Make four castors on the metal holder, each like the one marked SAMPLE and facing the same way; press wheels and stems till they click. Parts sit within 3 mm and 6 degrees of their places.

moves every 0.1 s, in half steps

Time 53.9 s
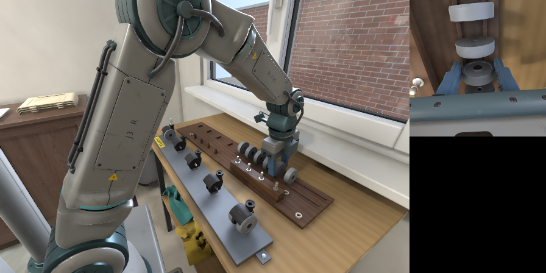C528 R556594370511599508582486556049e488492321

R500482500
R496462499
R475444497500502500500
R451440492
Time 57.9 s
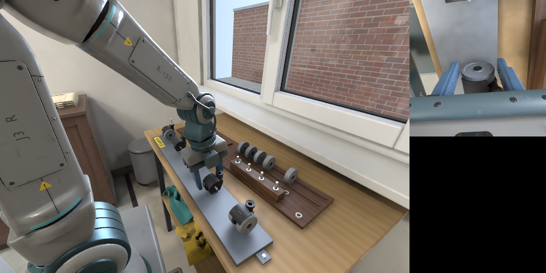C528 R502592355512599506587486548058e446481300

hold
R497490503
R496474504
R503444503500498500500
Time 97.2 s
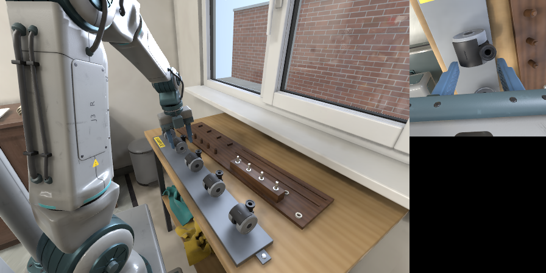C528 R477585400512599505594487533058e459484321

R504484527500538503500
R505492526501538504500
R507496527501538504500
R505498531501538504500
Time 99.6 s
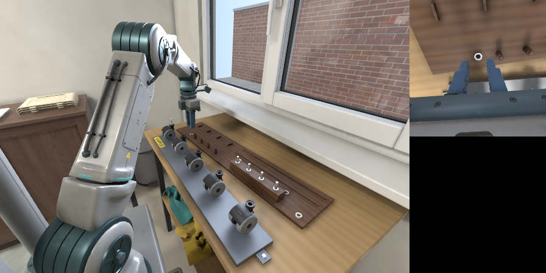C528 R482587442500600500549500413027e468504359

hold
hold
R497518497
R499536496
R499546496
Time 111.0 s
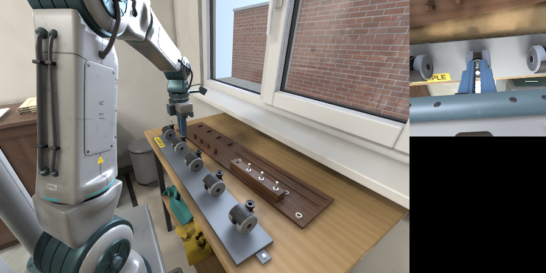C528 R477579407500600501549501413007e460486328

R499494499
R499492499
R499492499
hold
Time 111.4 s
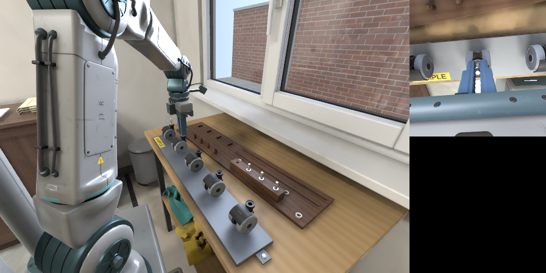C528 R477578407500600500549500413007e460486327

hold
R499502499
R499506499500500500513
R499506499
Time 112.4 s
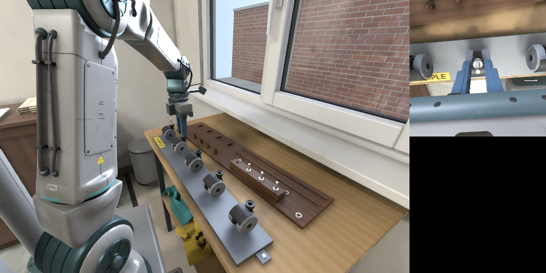C528 R477578407500600500549500413020e460486327

R500478500
R507468499
R537464486
R571468473500500500507
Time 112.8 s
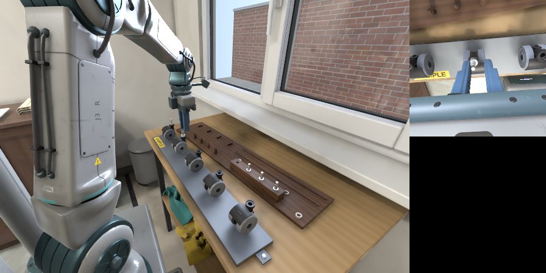C528 R482572405500600500549500413024e460485325

R592486466
R600504465
R601518463
R601524463
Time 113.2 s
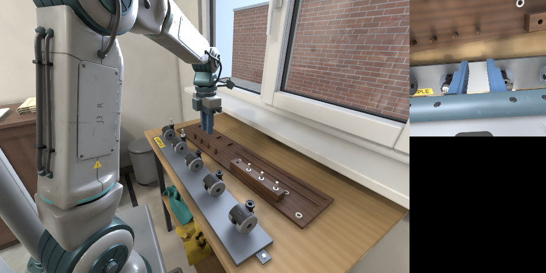C528 R503573398500600500549500413027e464485324

R598530463
R597534465
R590544466
R578550472
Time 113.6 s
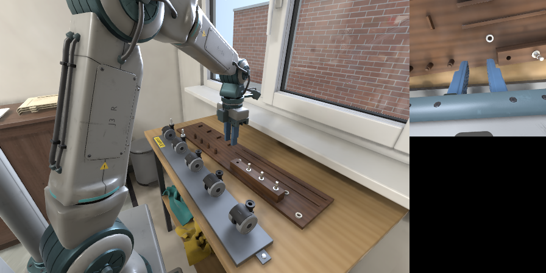C528 R520580392500600500549500413027e472488326

R555546480
R534532486
R514516495
R504506499
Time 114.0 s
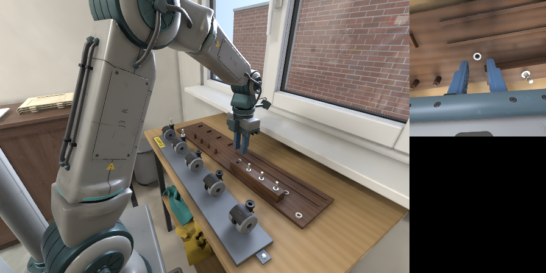C528 R529587389500600500549500413027e477490329

hold
hold
R497518500e498504510
R497536500
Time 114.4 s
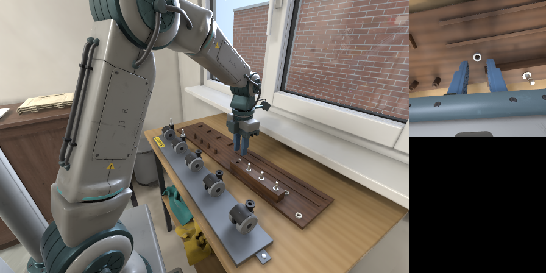C528 R529588389500600500549500413027e477490330

R497544500499500501500
R500538500
R500528500
R499518499
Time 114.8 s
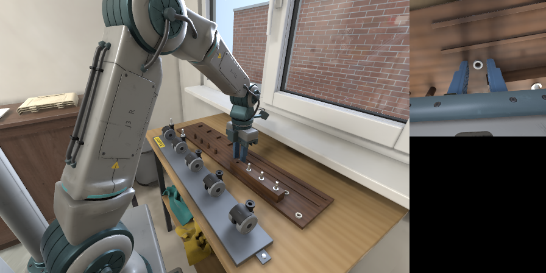C528 R528596389500600500549500413027e479492333

hold
R500502500
hold
R500500500500500500473
hold
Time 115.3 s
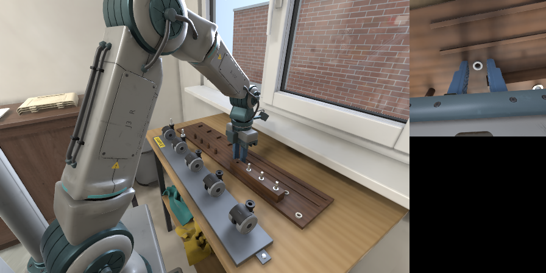C528 R528597389500600500549500413015e479492333

R500500500
hold
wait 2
R500488500
R500472500
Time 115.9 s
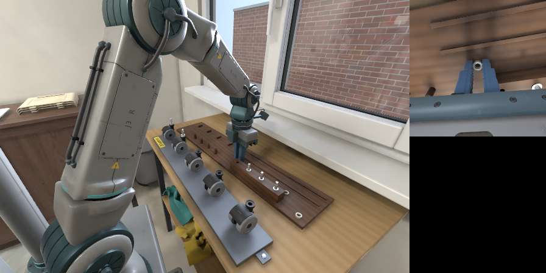C528 R528596389500600500549500413013e479492333

R494444500
R485424496
R461420491
R437430486
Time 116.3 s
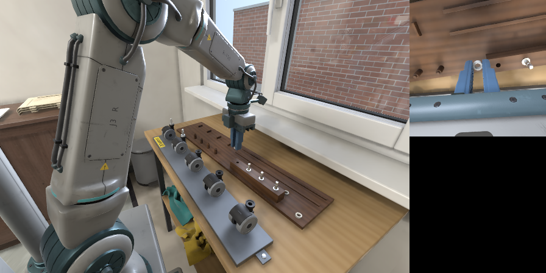C528 R523581388500600500549500413013e473488327

R415452482
R403474477
R403486477
R410490479
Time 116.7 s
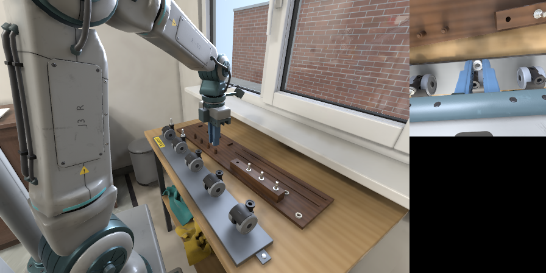C528 R506576384500600500549500413013e461483316

R431494483
R453496489
R479498495
hold
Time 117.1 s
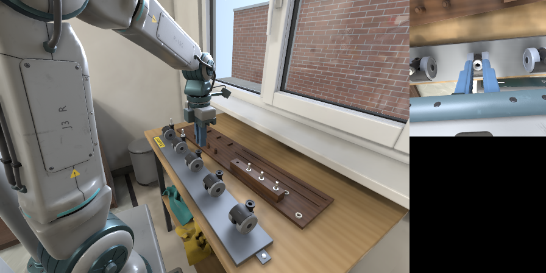C528 R495575381500600500549500413013e456482310

R500500500
hold
R499502499
R492510494
R483518491
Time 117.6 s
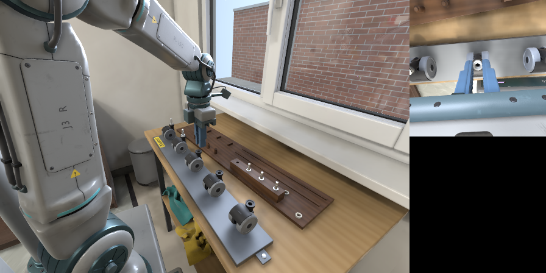C528 R494576380500600500549500413013e456482310

R486520494
R494518497
R500514500
R500510500
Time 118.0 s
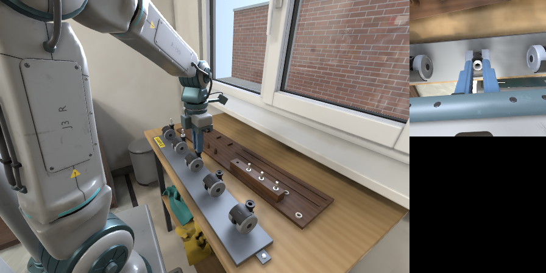C528 R493579380500600500549500413013e456482310

R500506500
R500504500500500500510
R500502500500500500509
R500502500
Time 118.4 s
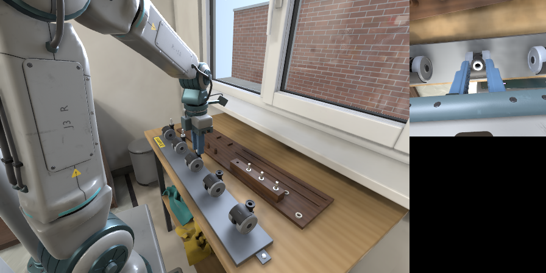C528 R493580380500600500549500413023e456482311

hold
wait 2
R500492500
R506484497
R528480489
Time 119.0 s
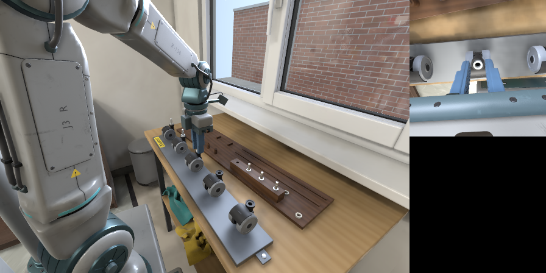C528 R493579380500600500549500413022e456482310

R557482481
R580492473
R590502469
R594508468
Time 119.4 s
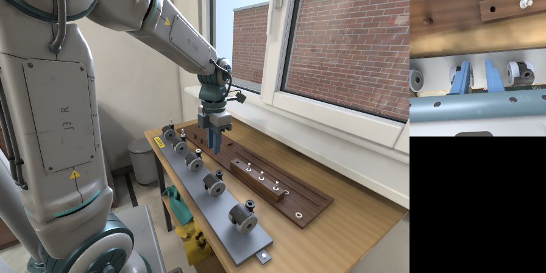C528 R505577376500600500549500413022e459482312

R594510468
R590510469
R584510472
R563508478
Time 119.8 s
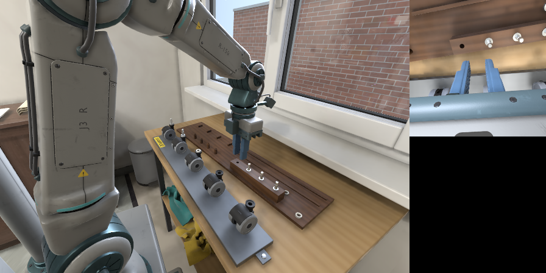C528 R527579369499600500549500413022e467484316

R540504486
R518500493
hold
hold
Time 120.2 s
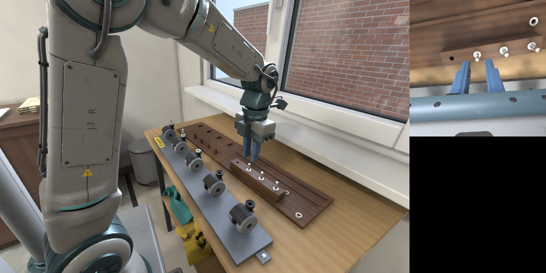C528 R532580367500600500549500413022e470485317

hold
R500520500
R499538501
R499546501
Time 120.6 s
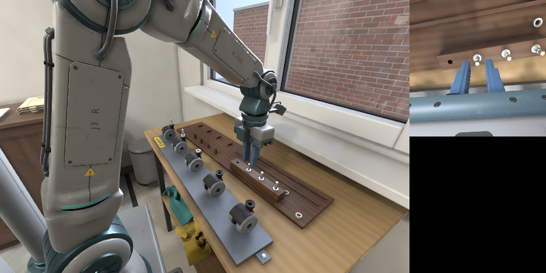C528 R532584367500600500549500413022e471485318

R500540500
R500528500
R500516500
R500508500
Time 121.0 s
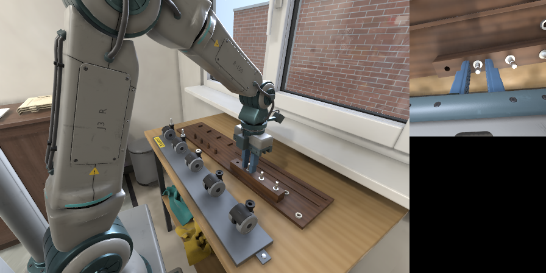C528 R532590367500600500549500413022e473486320

hold
hold
R500498500500500500478
hold
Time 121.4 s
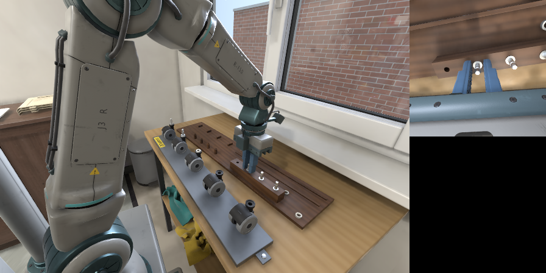C528 R532590367500600500549500413007e473486320

hold
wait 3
R499488499
R499472499
R500446500
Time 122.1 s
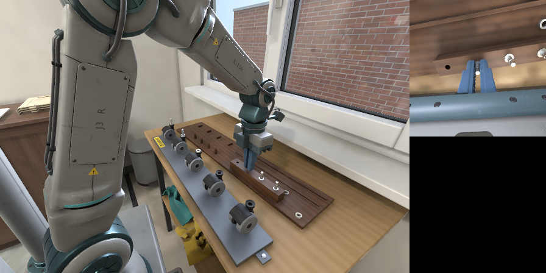C528 R532589367500600500549500413007e472486319

R496430501
R467436512
R437454524
R419470531
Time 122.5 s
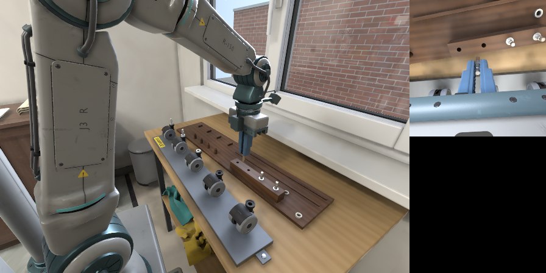C528 R525575370500600500549500413007e465483315

R416476534
R413480534
R413484534
R419484531
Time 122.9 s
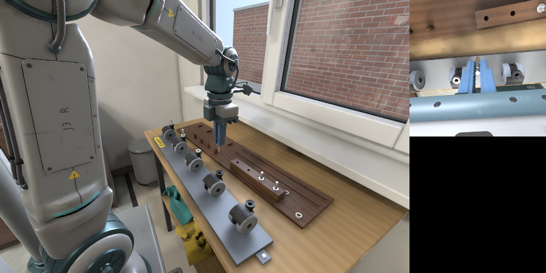C528 R507571376500600500549500413007e458482310

R427486529
R445490520
R466494514
R486498505
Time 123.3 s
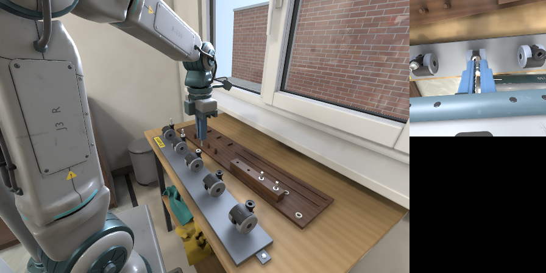C528 R495569380500600500549500413007e455481308

hold
hold
hold
R496502499
R492504497
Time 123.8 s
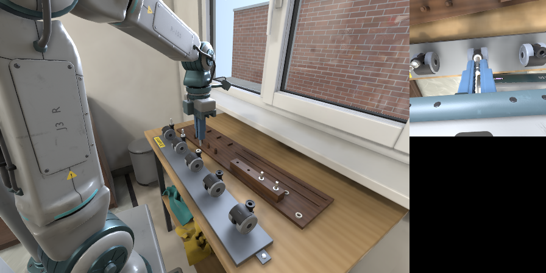C528 R495569381500600500549500413007e454481308

R489506497
R490508496
R493512496
R497514497
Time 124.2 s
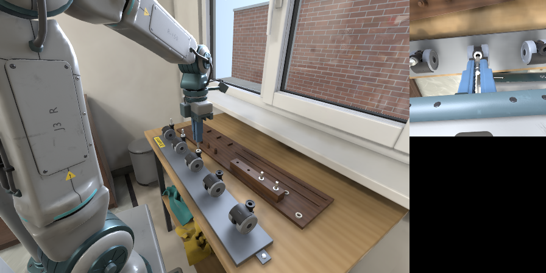C528 R493570380500600500549500413007e454481307

R500518500
R500522500
R500528500
R500534500
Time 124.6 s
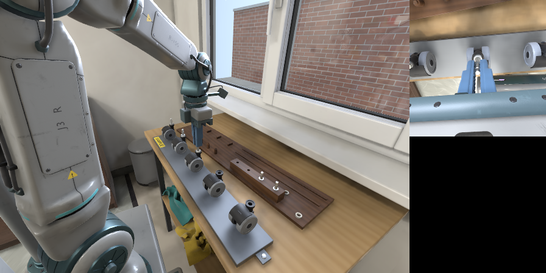C528 R493575380500600500549500413007e455481309

R500536500
R500530500
R500518500
R500516500
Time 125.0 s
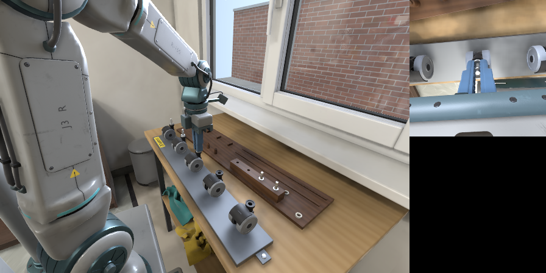C528 R493579380500600500549500413007e456482310

R500504500500500500500
R500492500
R500490500
hold
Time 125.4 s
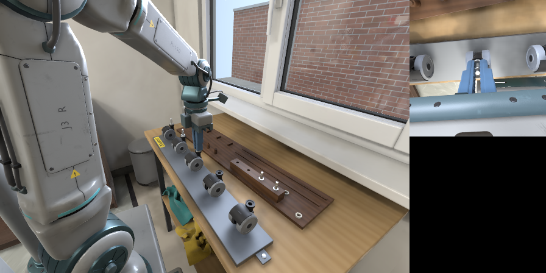C528 R493578380500600500549500413007e455482310

hold
hold
R500502500
R500508500500500500513
hold
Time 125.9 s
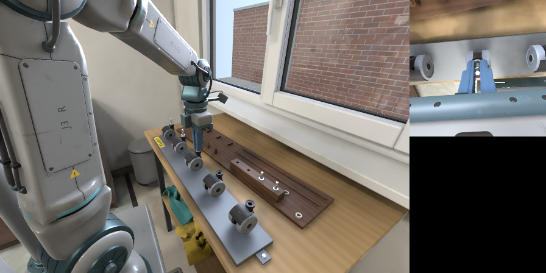C528 R493578380500600500549500413007e456482310

hold
hold
hold
hold
R500496500
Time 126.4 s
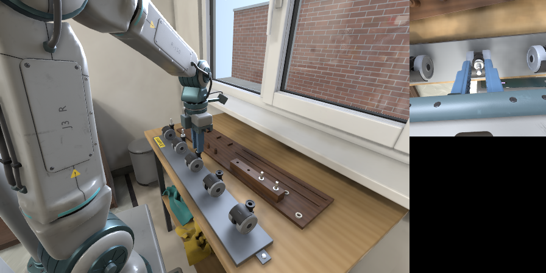C528 R493579380500600500549500413020e456482310

R500488500
R500478500
R506468497
R533458482
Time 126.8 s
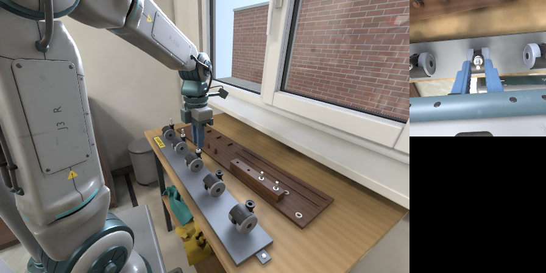C528 R494574379500600500549500413020e455481309

R564456466
R587476455
R596502452500500500507
R598524449
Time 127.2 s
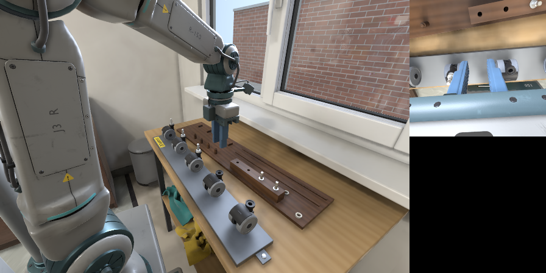C528 R509570372500600500549500413027e457481308

R597534451
R597538451
R594538451
R594538451
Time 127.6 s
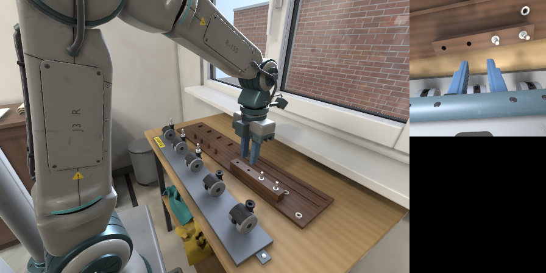C528 R532578361500600500549500413027e466483313

R594536451
R594536451
R588534453
R567526466
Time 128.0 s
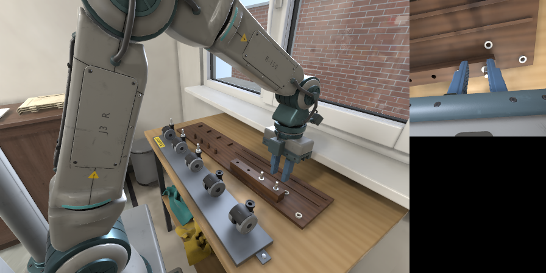C528 R549585352500600500549500413027e478487317

R544518477
R520508489
hold
hold
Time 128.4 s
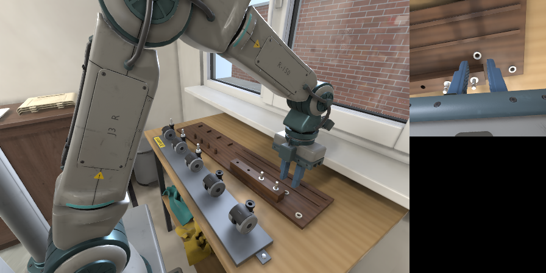C528 R555587349500600500549500413027e483489318

hold
R501518501
R500536503
R500544503e514510517
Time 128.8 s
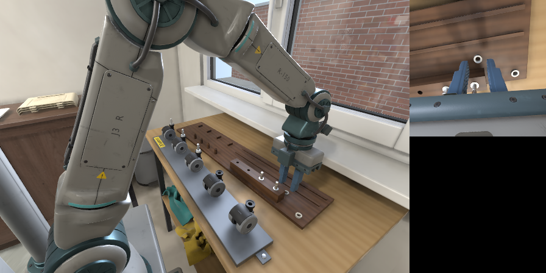C528 R555592350500600500549500413027e484490319

R500538500
R500528500
R499518499
hold
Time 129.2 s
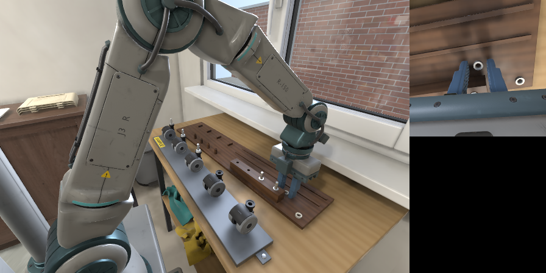C528 R555597349500600500549500413027e486491322

R500502500
hold
R500500500500500500473
hold
hold
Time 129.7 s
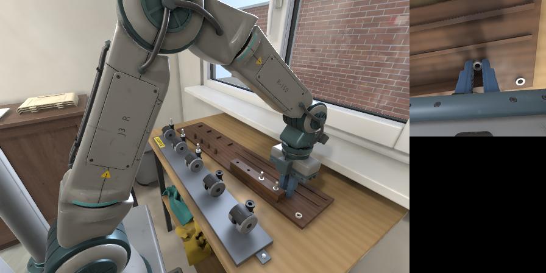C528 R555597349500600500549500413013e486491322

hold
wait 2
R501488499
R500472500
R496444496
